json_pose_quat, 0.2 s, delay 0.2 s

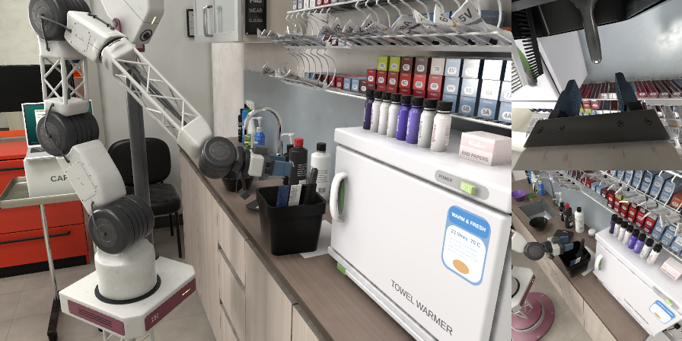R 518 142 232, 77 62 -17, -63 77 -2, 56. Camera 971 -869 554, -45 84 -29, 88 47 0
{"arm": {"position": [0.518, 0.142, 0.232], "rotation": [0.609, -0.263, 0.718, 0.209], "gripper": 0.056}}

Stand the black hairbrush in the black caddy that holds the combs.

{"arm": {"position": [0.499, 0.127, 0.247], "rotation": [0.609, -0.264, 0.718, 0.208]}}
